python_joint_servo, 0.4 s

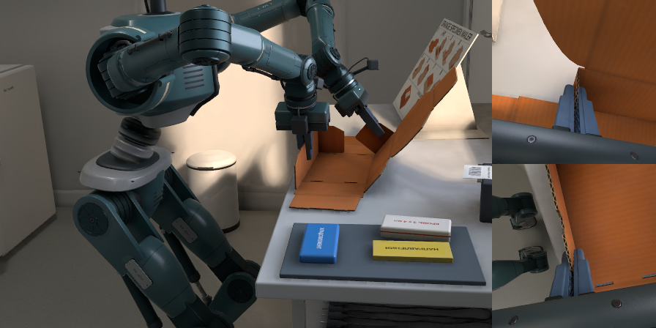R joints 112 36 -118 117 -74 53 -19, 387 -66 877, 0 30 -95, 100 2 0, 3. L joints 113 25 -122 110 -119 61 -82, 529 89 892, 61 1 -79, 2 -100 0, 3. Torso joints 312. Base. Camera 692 -1414 1296, -30 90 -30, 95 30 -5
right.servo_j([1.954, 0.622, -2.052, 2.036, -1.290, 0.927, -0.333])
right.gripper.move(0.003)
left.servo_j([1.965, 0.433, -2.130, 1.921, -2.079, 1.073, -1.430])
left.gripper.move(0.003)
torso.move(0.312)
base.move(0.000, 0.000, 0.000)

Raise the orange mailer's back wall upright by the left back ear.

right.servo_j([1.939, 0.612, -2.069, 2.027, -1.307, 0.915, -0.313])
right.gripper.move(0.000)
left.servo_j([1.913, 0.426, -2.182, 2.117, -2.368, 1.197, -1.150])
left.gripper.move(0.005)
torso.move(0.311)
